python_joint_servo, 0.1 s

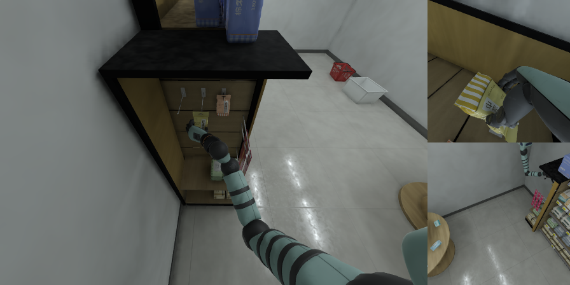R joints 68 16 104 -16 -44 -71, 278 -594 373, -8 -94 -33, 100 -8 -2, 55, tips 15 10 125, 24 82 126, 5 79 126, -13 76 122, -34 74 109. Torso joints 358. Base. Head -90 52. Camera 200 -75 917, 0 -62 -79, -100 0 0
arm.servo_j([1.191, 0.272, 1.816, -0.286, -0.774, -1.234])
arm.gripper.move(0.055)
arm.move_thumb(0.015, 0.010, 0.125)
arm.move_index(0.024, 0.082, 0.126)
arm.move_middle(0.005, 0.079, 0.126)
arm.move_ring(-0.013, 0.076, 0.122)
arm.move_little(-0.034, 0.074, 0.109)
torso.move(0.358)
base.move(0.000, 0.000, 0.000)
head.move(-1.569, 0.907)

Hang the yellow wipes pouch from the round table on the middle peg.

arm.servo_j([1.190, 0.266, 1.773, -0.256, -0.688, -1.289])
arm.gripper.move(0.040)
arm.move_thumb(0.015, 0.016, 0.125)
arm.move_index(0.024, 0.080, 0.126)
arm.move_middle(0.005, 0.078, 0.125)
arm.move_ring(-0.013, 0.074, 0.122)
arm.move_little(-0.033, 0.074, 0.109)
head.move(-1.568, 0.907)
